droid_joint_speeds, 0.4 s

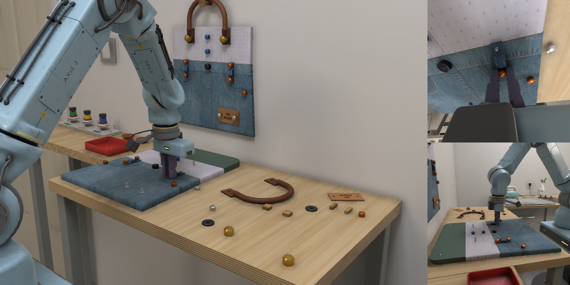R joints 8 34 23 109 -33 48 15, 536 77 33, 1 -1 -100, -1 -100 1, 12. Torso joints 462. Camera -172 -667 393, 74 62 -27, 64 -77 -1

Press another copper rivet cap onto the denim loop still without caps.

[0.02, -0.06, 0.02, 0.00, 0.02, 0.06, -0.04, 0.69, -0.001]
